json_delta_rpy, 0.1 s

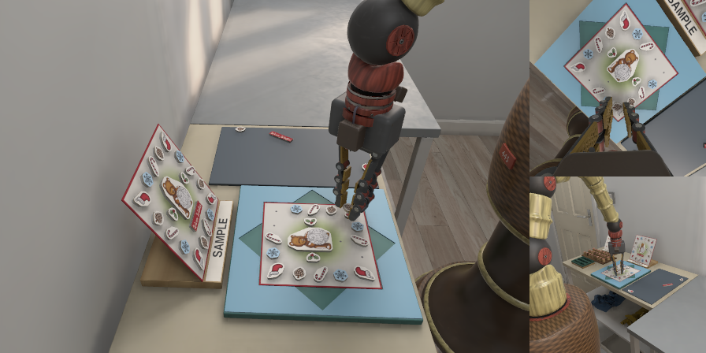R 551 217 59, 0 0 -100, 80 -60 0, 21. Camera 655 709 495, 6 -78 -63, -100 -8 0

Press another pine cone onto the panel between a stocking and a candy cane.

{"arm": {"position": {"x": -4.0, "y": 20.2, "z": -2.3}, "rotation": {"roll": 0.0, "pitch": -0.1, "yaw": 6.5}, "grip": 0.12}}
